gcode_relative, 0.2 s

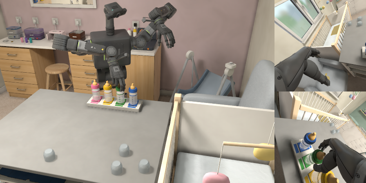R 494 -39 139, 0 0 -100, 99 12 0, 59, tips 15 9 124, 24 84 125, 7 84 125, -10 40 65, -21 39 58. L 401 289 346, 17 3 -98, -96 -20 -17, 96, tips 15 12 123, 21 -106 124, 4 -106 125, -13 -107 122, -28 -104 102. Base. Camera 1852 -320 848, -85 24 -47, 29 96 -2

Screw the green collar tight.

T1 G91 G1 X-0.9 Y-0.4 Z1.8 A-0.3 B0.0 C19.2 S59.6
T2 G91 G1 X-0.4 Y-0.6 Z0.3
